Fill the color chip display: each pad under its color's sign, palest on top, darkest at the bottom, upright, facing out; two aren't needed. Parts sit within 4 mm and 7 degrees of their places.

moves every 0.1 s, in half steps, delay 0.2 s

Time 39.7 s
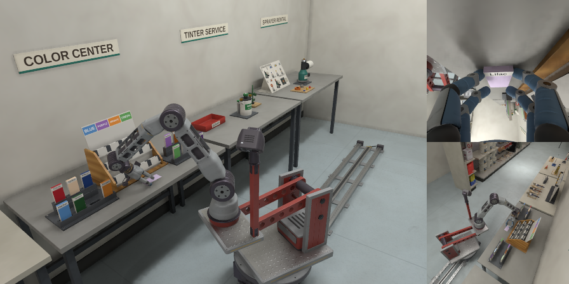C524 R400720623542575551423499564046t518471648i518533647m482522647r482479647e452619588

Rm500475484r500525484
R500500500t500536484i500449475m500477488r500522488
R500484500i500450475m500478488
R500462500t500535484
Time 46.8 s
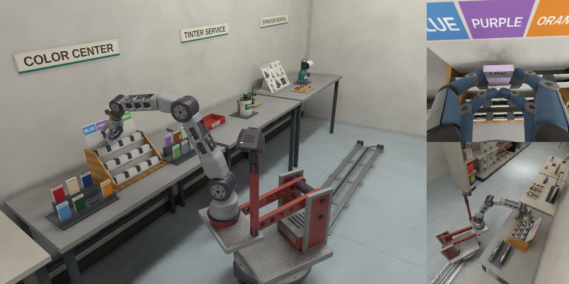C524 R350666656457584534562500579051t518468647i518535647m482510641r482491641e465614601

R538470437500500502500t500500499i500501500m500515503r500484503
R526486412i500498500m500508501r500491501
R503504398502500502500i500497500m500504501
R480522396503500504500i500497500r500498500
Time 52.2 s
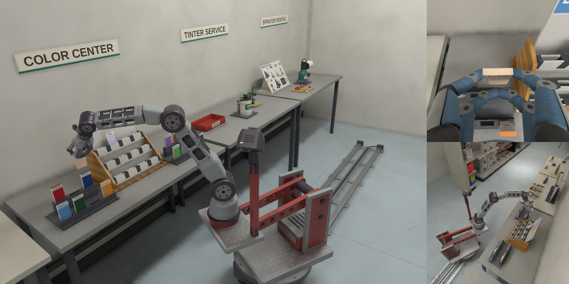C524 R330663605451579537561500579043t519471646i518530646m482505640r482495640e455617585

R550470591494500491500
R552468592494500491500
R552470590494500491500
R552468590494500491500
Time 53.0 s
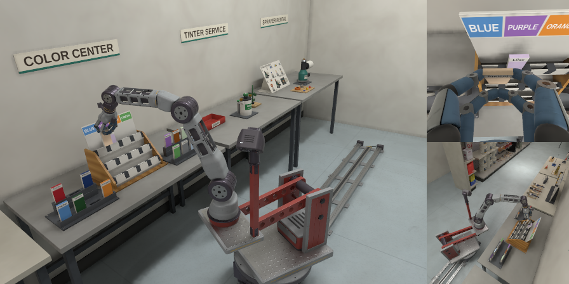C524 R351651642461587530561500579043t519471646i518530646m482505640r482495640e465613597

R545482596497500494500
R535496597497500496500i501451475m500478486r500522486
R513520585497500496500i501451475
R495536566i501451475
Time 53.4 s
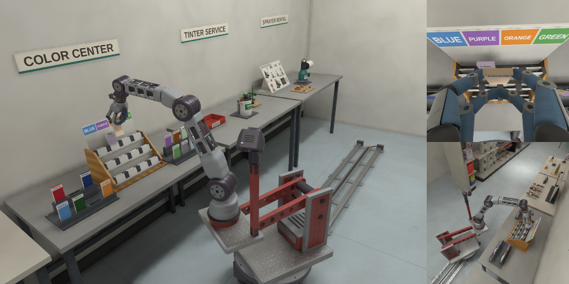C524 R361646662465589527561500579043t519471646i518530646m482505640r482495640e466614604

R485542541i501451475
R486530523i502451475
R490518510i502451475
R494508503i502451475
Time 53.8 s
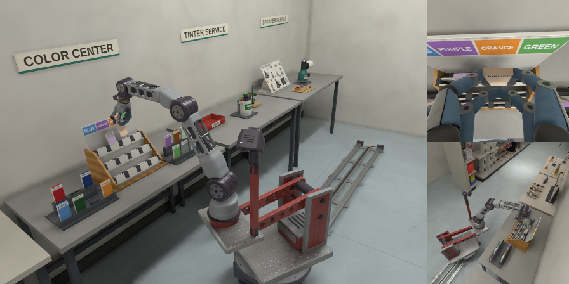C524 R360654675465590526561500579043t519471646i518530646m482505640r482495640e462618611

R498502500i502451475
Ri502451475
R500500500i502451475
Ri502451475
Ri502451475
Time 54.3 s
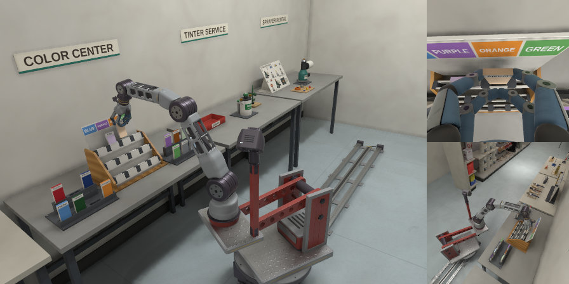C524 R360655675465590527561500579043t519471646i518530646m482505640r482495640e461618612

Ri502451475
Ri502451475
Ri502451475
Ri502451475
R502504500500498498500i502451475
R504510497500496498500i503451475
R506518497i503451475
R505522495i503451475
R505528495i503451475
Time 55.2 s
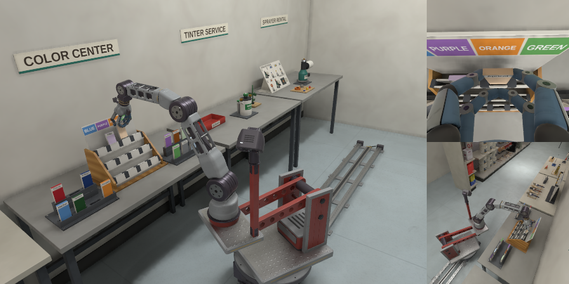C524 R360656675466590526560500580043t519471646i518530646m482505640r482495640e461618612

R507532495i503451475
R507530495i503451475
R505524495i503451475
R504516497i503451475
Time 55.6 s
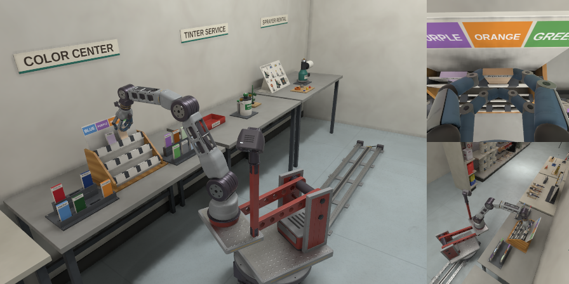C524 R361663674466590526560500580043t519471646i518530646m482505640r482495640e464616610

R502510500i503451475
Ri503451475
Ri503451476
R500502500500500498500i503451476
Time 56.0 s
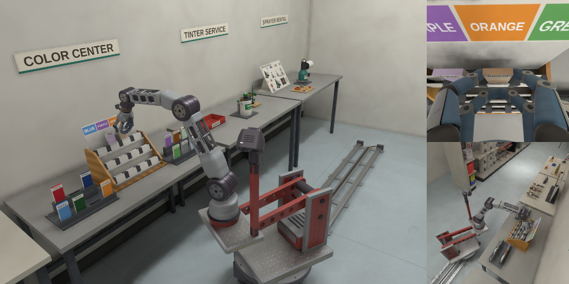C524 R362666673465590526560500580043t519471646i518530646m482505640r482495640e465616609

Ri503451476
Rt499535485i504451476
Rt499528490i503461484m500483490r500517490
Rt500510498i501485497m500494497r500506497
R500504500500500500500t501500500i500500501m500500501r500500501
Rt501499500m500501500r500499500
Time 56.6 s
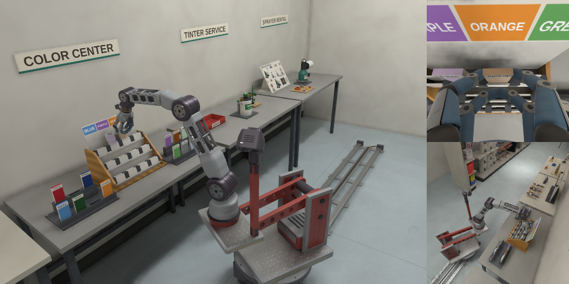C524 R362666673466590526560499580044t518471646i518530647m482506640r482495640e465616609

R500504500500500500500i500500499
Rt500500499i500500499m500500499r500500499
R502496498500500502500t500498500i500502500m500502500r500498500
R505480495t499493500i500506500m500511503r500489503
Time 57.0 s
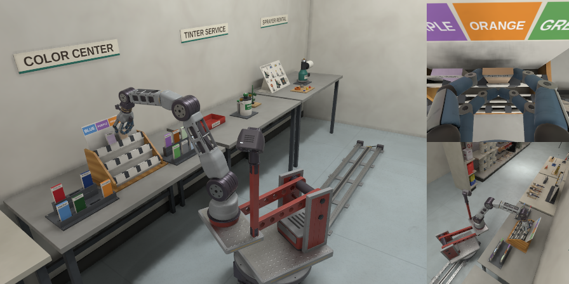C524 R362666673466590526560499580048t519469646i518533647m482508641r482493640e465616609

R513462494t499491501i500507500m500519505r500480505
R534452496t499495501i500504500m500522505r500478505
R557452500502500500500t500499500i500501500m500517503r500483503
R578468519502500502500t500503500i500498500m500510501r500490501
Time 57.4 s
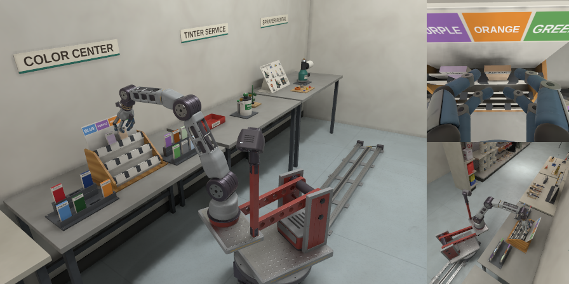C524 R365660672465590526560500580062t518461647i518539647m482524645r482476645e468614608

R590490539503500504500i500497500r500495501
R592510553503500506500t500503500i500497500m500503500
R589522558505500507500t500502500r500498500
R586528562508502509500r500499500
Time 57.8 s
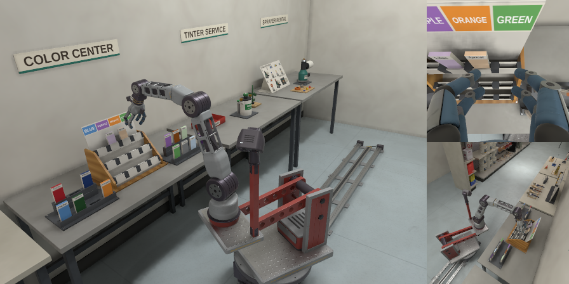C524 R383656679462588528560500580057t518463647i518536647m482534646r482466647e481609604

R586528562508502509500
R584530563508500509500
R584530563508500509500
R584530563508502509500
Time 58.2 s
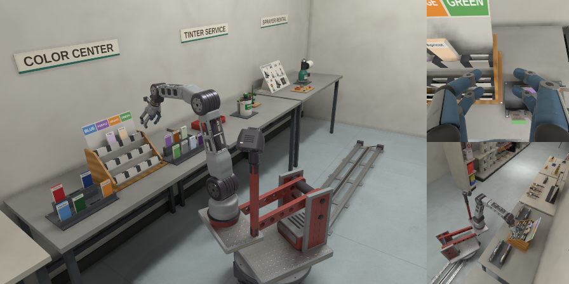C524 R402662693456584533560500580055t518465647i518536647m482535646r482465647e491607601

R584532561508502511500
R584532561508500511500
R584530563508500509500
R584530563507502507500
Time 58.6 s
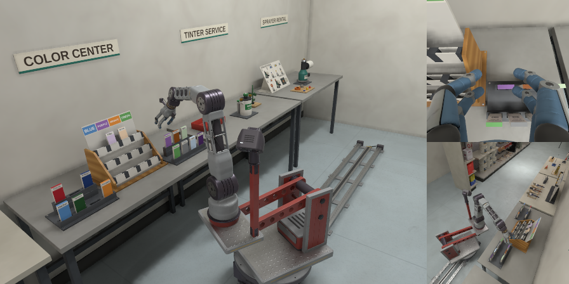C524 R420669707450578538560500580055t518465647i518536647m482535646r482465647e496607601

R584530563505502507500
R582532563505500507500
R578536562505500505500
R562540556
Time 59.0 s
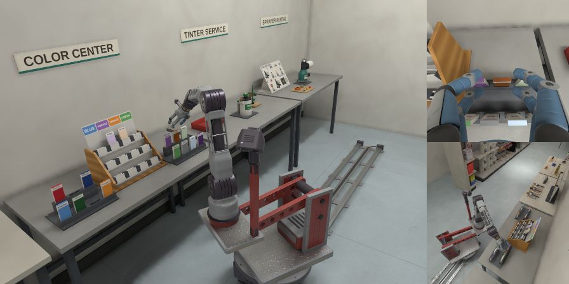C524 R435674719446574541561500579055t518465647i518536647m482535646r482465647e498607604

R545544551502500502500
R522542535
R505534519
R497520509
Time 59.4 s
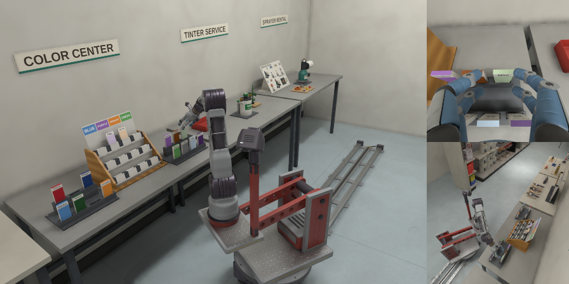C524 R448684731444572542561500579055t518465647i518536647m482535646r482465647e499610616

R497508505
R498502502
hold
hold
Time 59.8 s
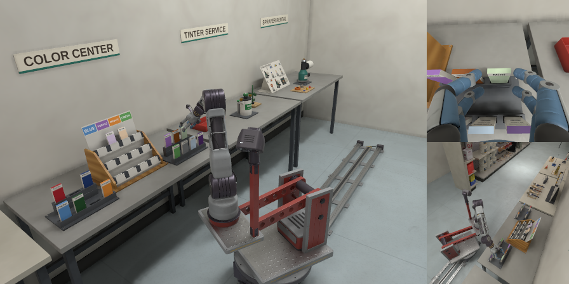C524 R447687732445572542561500579055t518465647i518536647m482535646r482465647e498610618

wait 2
R496512503500502500500
R493522507
R492528510
R491526508
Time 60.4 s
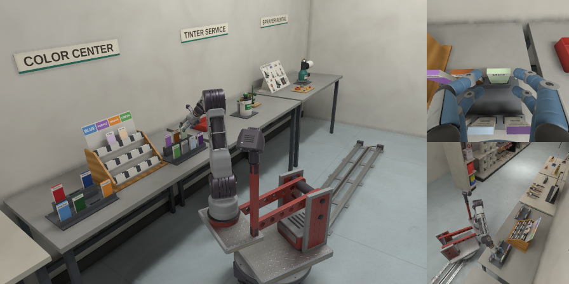C524 R447687733445572543561500579055t518465647i518536647m482535646r482465647e498610618

R493522505
R495514505
R498506502
R500502500
